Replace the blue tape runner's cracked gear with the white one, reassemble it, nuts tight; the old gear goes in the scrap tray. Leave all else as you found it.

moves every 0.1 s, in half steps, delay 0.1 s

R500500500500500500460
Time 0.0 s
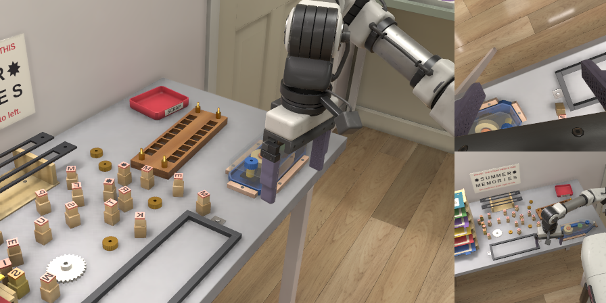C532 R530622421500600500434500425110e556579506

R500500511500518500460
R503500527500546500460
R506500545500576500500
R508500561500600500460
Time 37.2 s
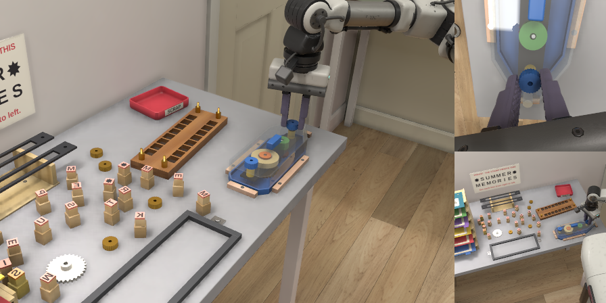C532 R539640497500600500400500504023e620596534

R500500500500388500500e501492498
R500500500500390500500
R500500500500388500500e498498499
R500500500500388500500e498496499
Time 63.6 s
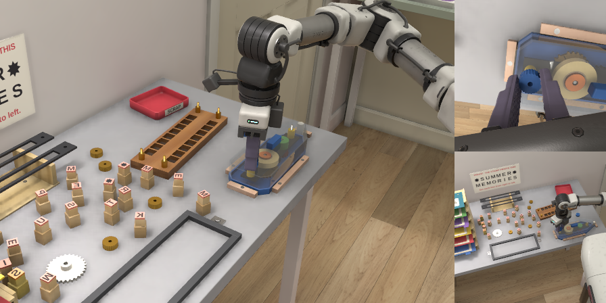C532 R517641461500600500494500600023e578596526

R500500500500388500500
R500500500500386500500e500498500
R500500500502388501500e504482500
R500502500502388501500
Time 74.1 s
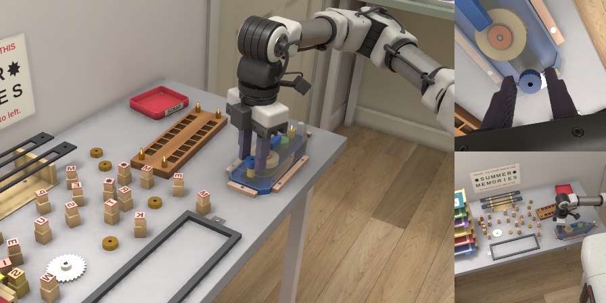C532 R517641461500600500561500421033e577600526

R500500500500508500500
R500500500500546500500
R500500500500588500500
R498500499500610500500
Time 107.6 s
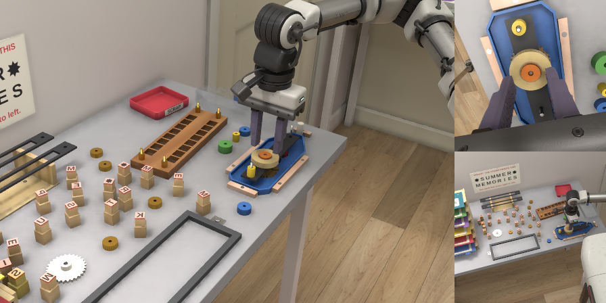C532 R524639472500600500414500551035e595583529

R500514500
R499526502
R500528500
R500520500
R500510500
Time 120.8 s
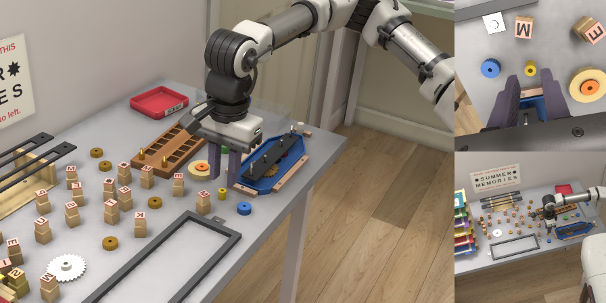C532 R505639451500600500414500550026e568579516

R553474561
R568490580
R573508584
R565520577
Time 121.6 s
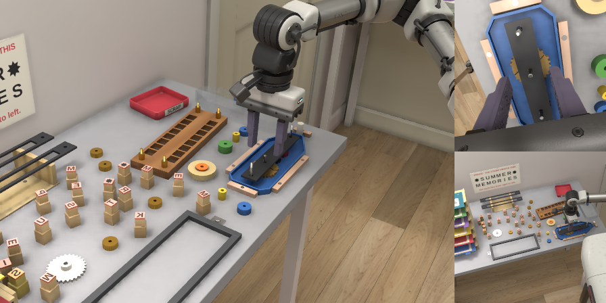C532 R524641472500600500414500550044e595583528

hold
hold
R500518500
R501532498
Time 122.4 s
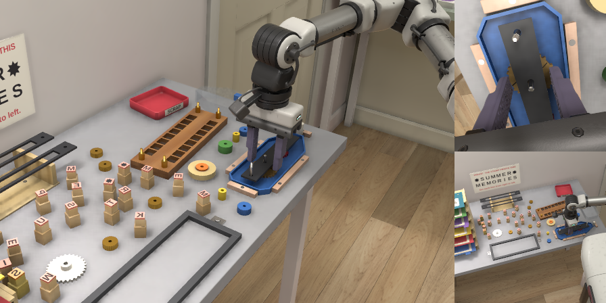C532 R524648472500600500414500550044e594586529

hold
R500500500500498500482
hold
hold
hold
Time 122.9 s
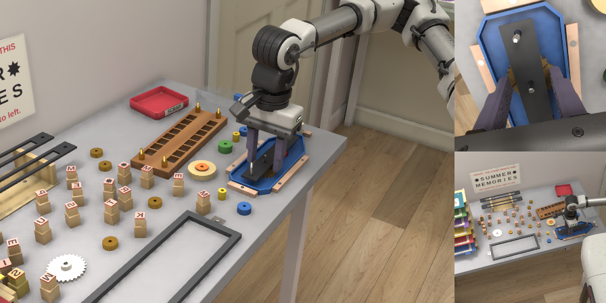C532 R524648472500600500413500550041e594586529

hold
hold
hold
R500500500500500500493
R500500500500500500504
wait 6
R500484500
R500466500
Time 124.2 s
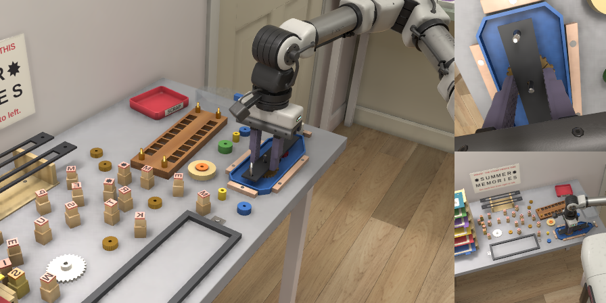C532 R524647472500600500413500550030e594586529

R500450500
R497444501
R483448506500494500500
R461460511500488500500
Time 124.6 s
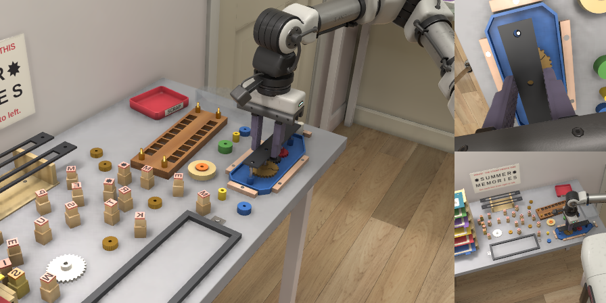C532 R523637472500600500413500549030e594581528

R434476520500482500500
R413486526500476500500
R400494530502474501500
R396498530502472501500
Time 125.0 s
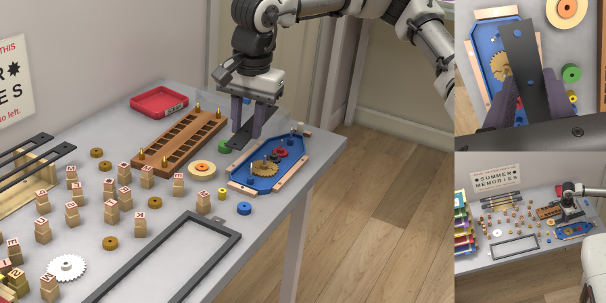C532 R509633476501600499407501537030e583582525

R398500531502472501500
R396500530501474503500
R398500531501474503500
R398500531501472503500
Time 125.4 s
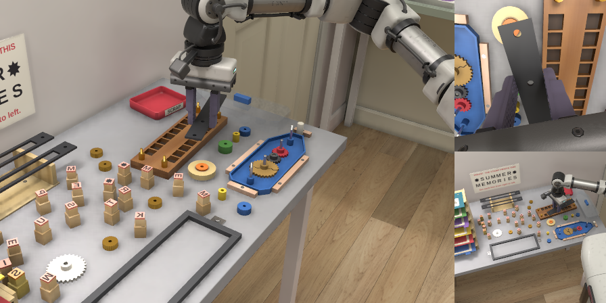C532 R488633483500600500402501519030e568586518

R398500531501472503500
R396502530502474501500
R398508531502474501500
R401518528501474503500
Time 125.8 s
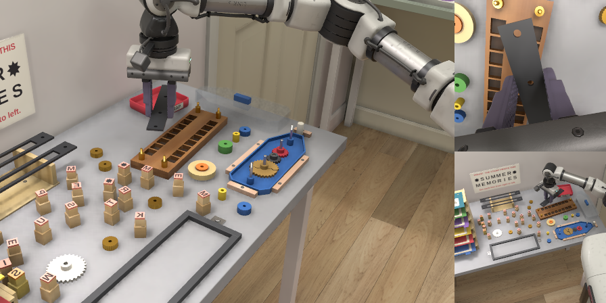C532 R465634489501600500400501497030e552589507

R422534523501476503500
R449546516501480503500
R472556511502488501500
R490558505
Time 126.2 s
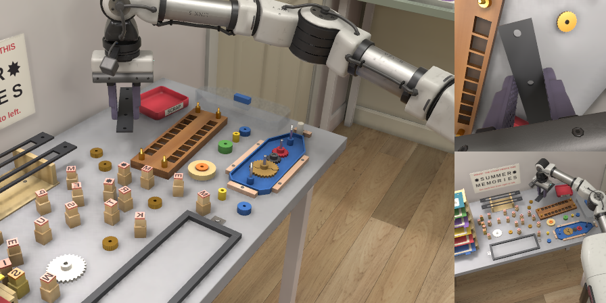C532 R453642493500600500401500484030e543594498

R497554501
R500542500
R500524500
hold
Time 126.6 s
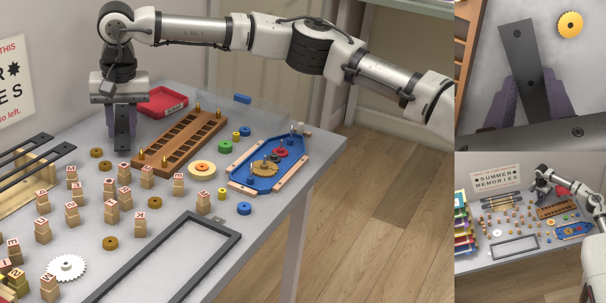C532 R453651493500600500401500483030e543598499

hold
hold
R500500500
R500504500
R500508500
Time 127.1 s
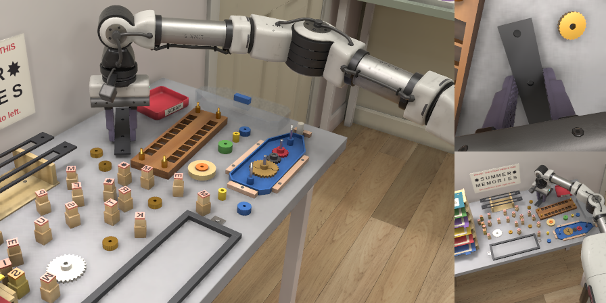C532 R453651493500600500401500483030e543599499

R500510500
R500508500
R500508500
R500508500
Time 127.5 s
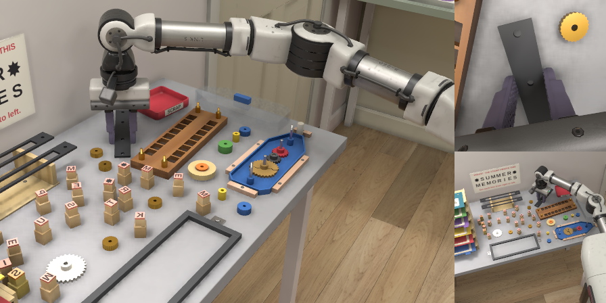C532 R453653493500600500401500483030e543599499

R500500500
hold
hold
hold
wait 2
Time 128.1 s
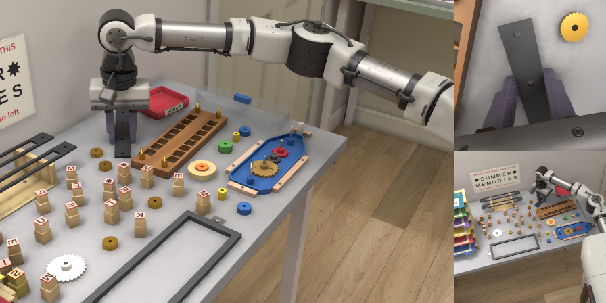C532 R453653493500600500401500483030e543599499

R500500500500500500511
hold
hold
hold
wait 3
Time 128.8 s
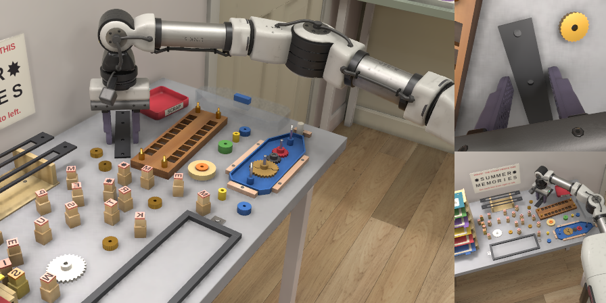C532 R453653493500600500401500483041e543599499

hold
R500480500
R500458500
R501438498
R505432498499502502486
R522442493500506500500
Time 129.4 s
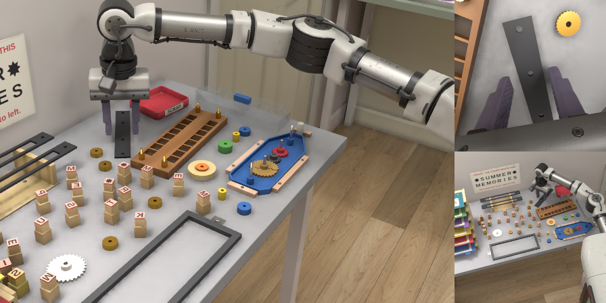C532 R453642493500600500401500484041e543594498

R543456489500514500500
R573474479500522500500
R596486473500526500500
R611496468498528499500
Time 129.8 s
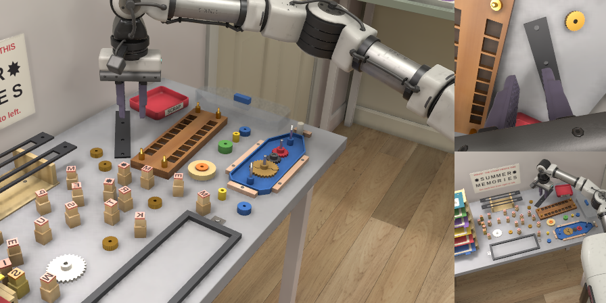C532 R466635489499600501400499497027e554589509

R612500466498530499500
R612502466499530497500
R612502466499530497500
R612502466498530499500
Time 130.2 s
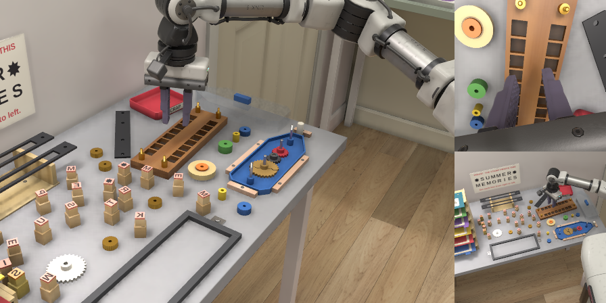C532 R489635482499600501402499518027e571586520

R612500466498530499500
R612502466499530497500
R609508467499530497500
R600522470498528499500
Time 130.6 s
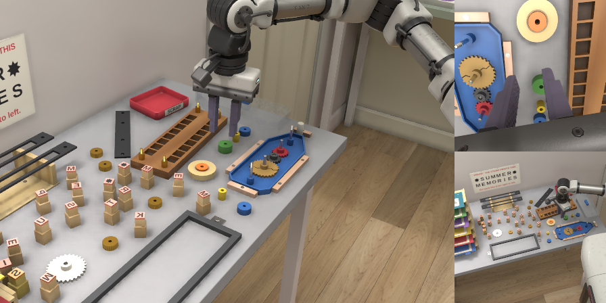C532 R512636476500600501407499538027e587583526

R585534475498524499500
R553542484498518499500
R524540492499512497500
R505526498
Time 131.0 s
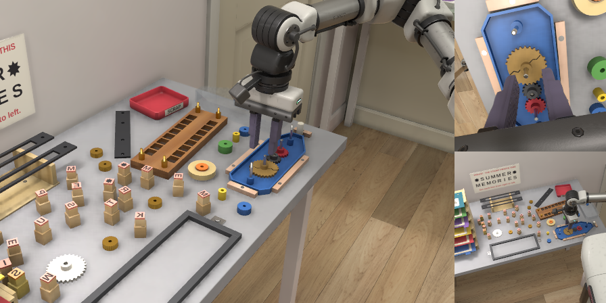C532 R524642472499600500413499549027e595584529

hold
hold
hold
R500514500
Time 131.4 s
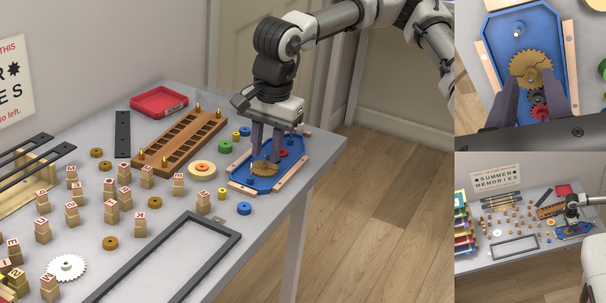C532 R524645472500600500414500551027e595584529

R500526500
R500528500
R500520500
R500512500
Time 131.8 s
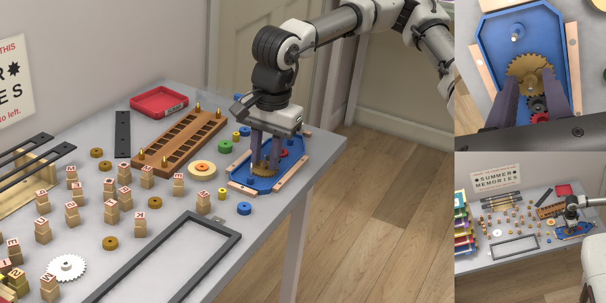C532 R524649472500600500414500551027e594586529

hold
hold
R500498500500500500483
hold
hold
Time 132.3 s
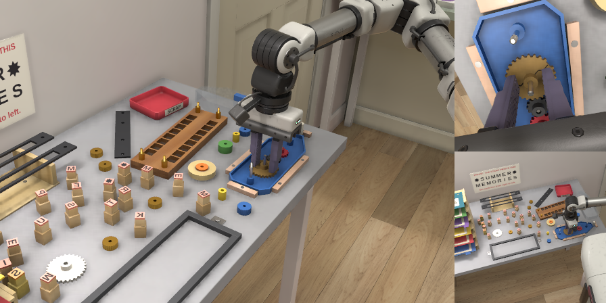C532 R524650472500600500414500551027e594586529

hold
hold
hold
hold
R500500500500500500494
R500500500500500500504
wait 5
R500490500
R500476500
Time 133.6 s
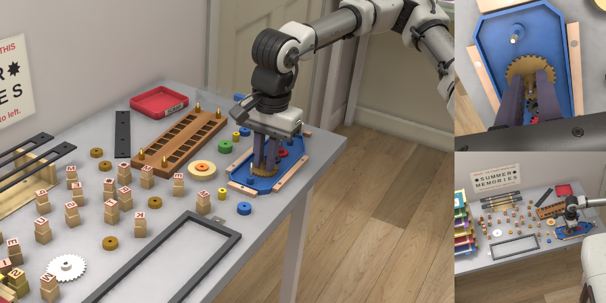C532 R524649472500600500414500550015e594586529

R500460500
R500452500
R500448500
R499450504
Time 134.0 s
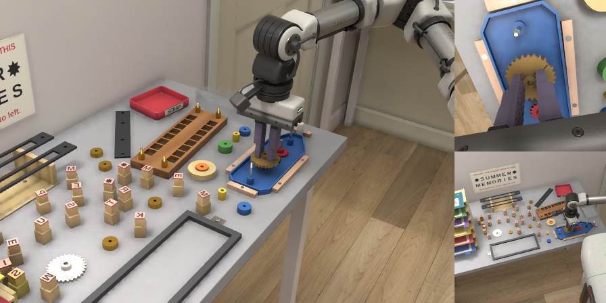C532 R524642472500600500414500551015e595582528

R485456516
R470462533
R448474557
R432486576
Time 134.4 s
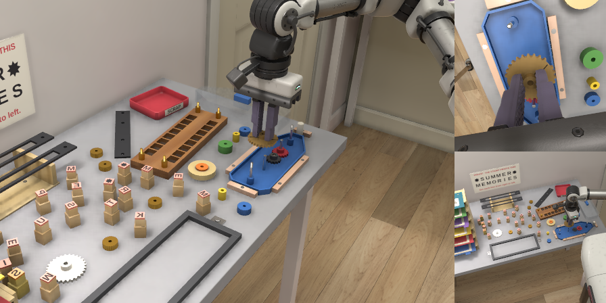C532 R518632479501600500414501551015e594580527

R423496588
R423500588
R423500588501500503500
R421500587
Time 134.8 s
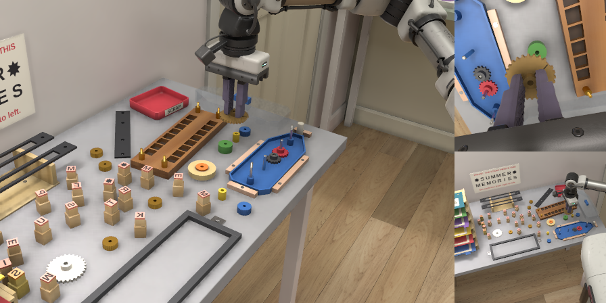C532 R505632494501600499414501551015e587583526

R420502589
R420502589
R421502587
R421500587
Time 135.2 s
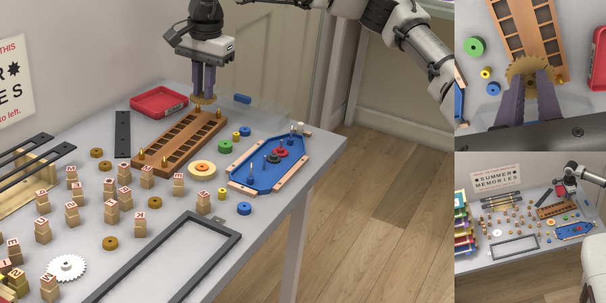C532 R487632514500600499414501551015e576586523

R421506587
R422514584
R438534566
R458550548
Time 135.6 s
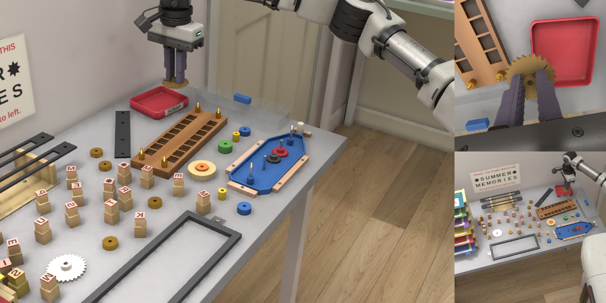C532 R473633529500600499414501551015e559590513

R477558525
R490556509
R497546501
R500536500
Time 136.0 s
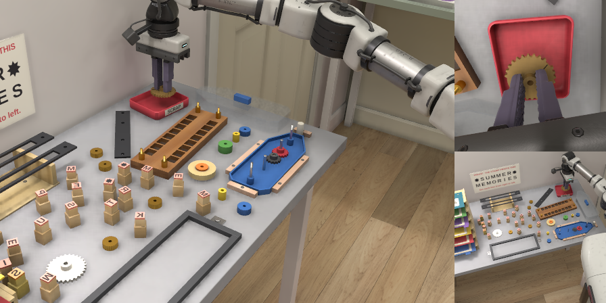C532 R469645533500600500414500550015e557596513

R500520500
R500508500
hold
hold
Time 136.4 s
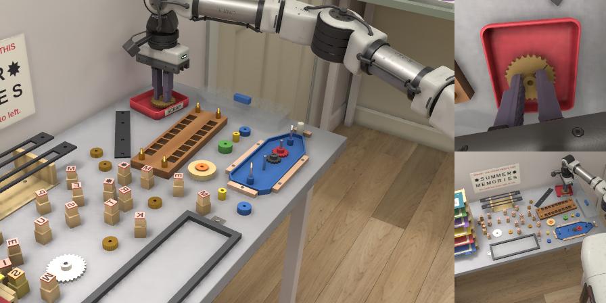C532 R469648534500600500414500550015e557597513

R500502500
R500504500
R500506500
R500508500
R500508500
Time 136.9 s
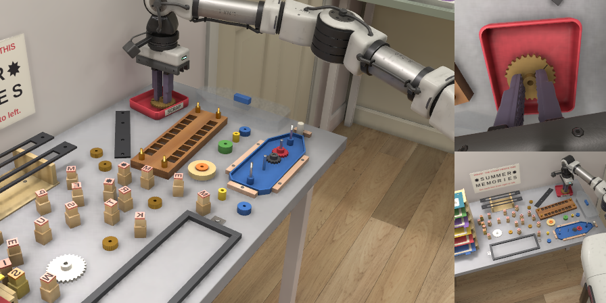C532 R469650534500600500414500550015e557597513

R500508500
R500508500
R500500500
hold
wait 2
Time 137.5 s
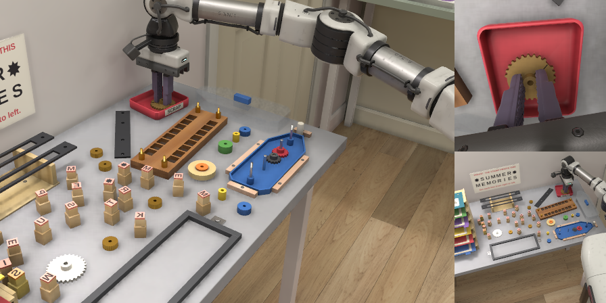C532 R469650534500600500414500550015e557598513

hold
hold
R500500500500500500511
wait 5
R500484500
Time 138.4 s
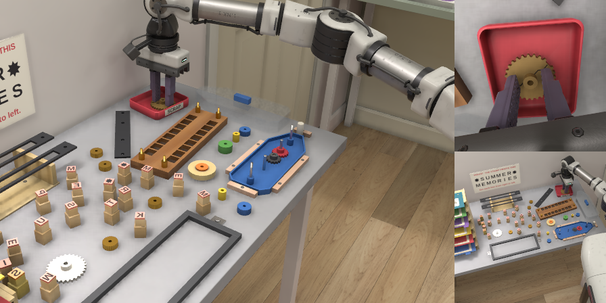C532 R469650534500600500414500550026e557598513

R500466500
R500450500
R500446496500500500503
R498448478500494500500
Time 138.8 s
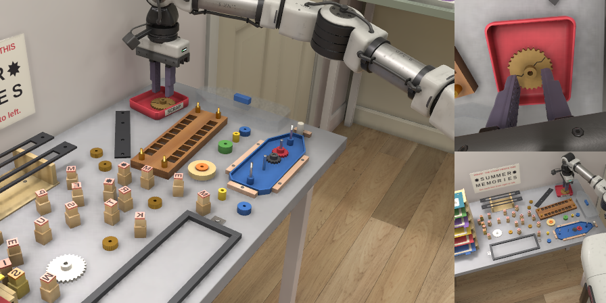C532 R469641534500600500414500551026e556594512

R493458452500484500500
R485474421500476500500
R482488398500472500500
R480496385500470500500
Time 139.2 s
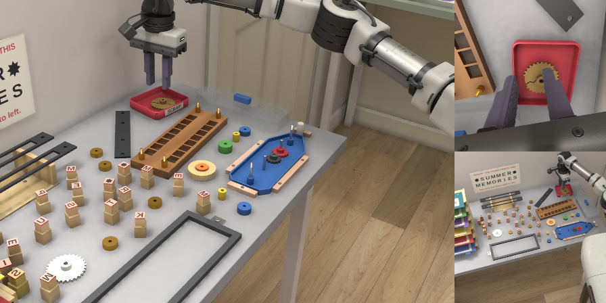C532 R466635516500600500406500535029e556590511

R481498383500470500500
R481500383500470500500
R481500383500470500500
R481500383500470500500
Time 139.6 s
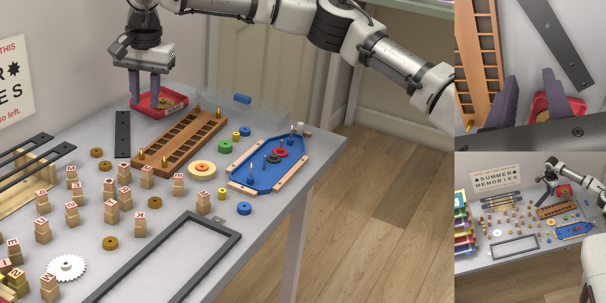C532 R463635496500600500401499517029e552589507

R481500383498470499500
R481500383498470499500
R480502385500470500500
R480500385500470500500
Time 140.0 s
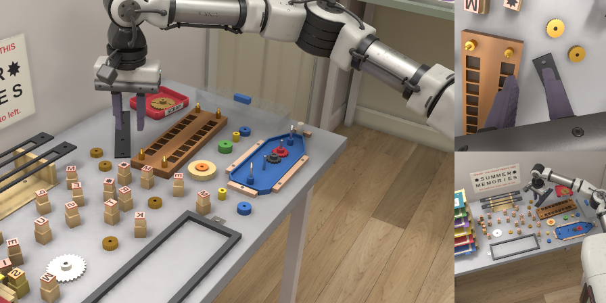C532 R458635469500600500400500493029e545589498

R480500385500470500500
R481500383500470500500
R481500383500470500500
R481500383500470500500
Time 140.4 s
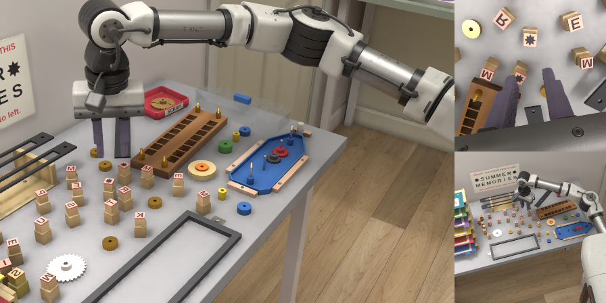C532 R455635448500600500403500474029e536589485

R480500385500472500500
R480502385500470500500
R481502383500470500500
R481502383499470502500
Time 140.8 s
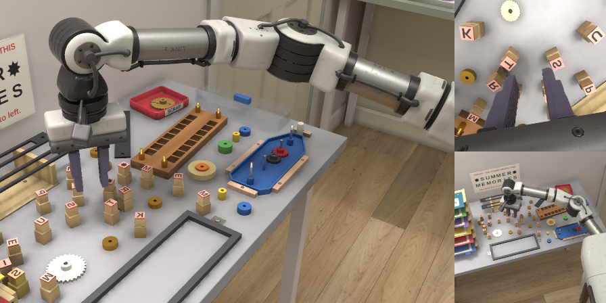C532 R451635424501600500411501455029e529590467

R480506387499472502500
R482518403500474500500
R487532422500478500500
R494538455500484500500
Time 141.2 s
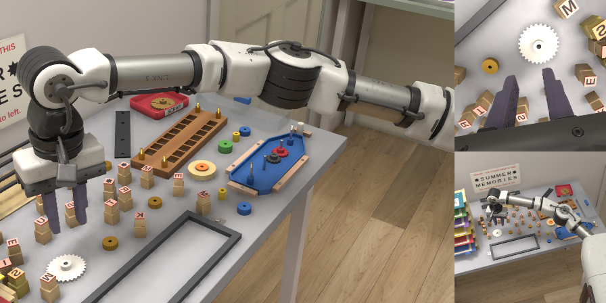C532 R448639404501600500421501439029e525593448

R496536483
R498522499
hold
R500500500499500502500
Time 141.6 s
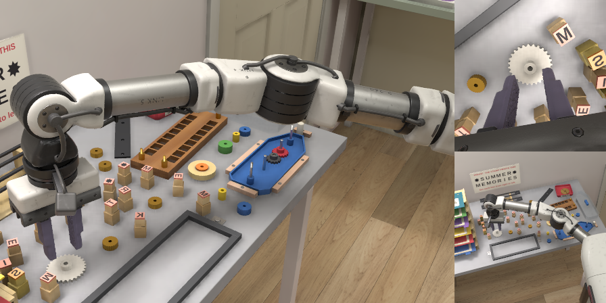C532 R447644402500600500423501436029e525595446

hold
hold
R501512498
R501524496
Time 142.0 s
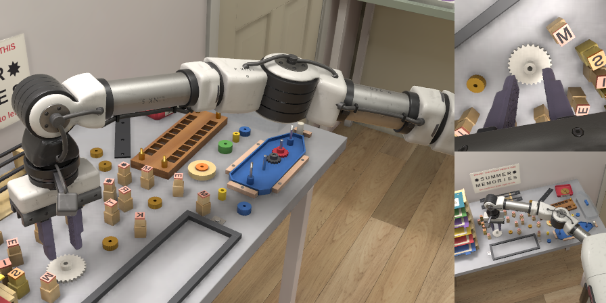C532 R447644402500600500423500436029e525596447

R501532496
R501528498
R501522498
R500516500
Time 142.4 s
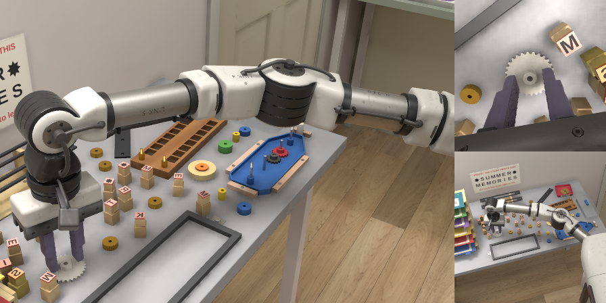C532 R447650401500600500423500436029e524598448

hold
hold
hold
R500500500500500500481
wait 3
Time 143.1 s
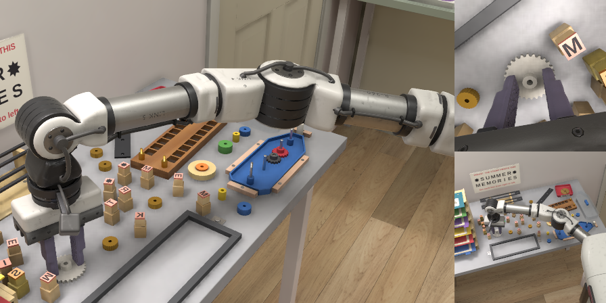C532 R447651401500600500423500436028e524599449

hold
hold
hold
R500500500500500500495
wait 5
R500480500
R500458500
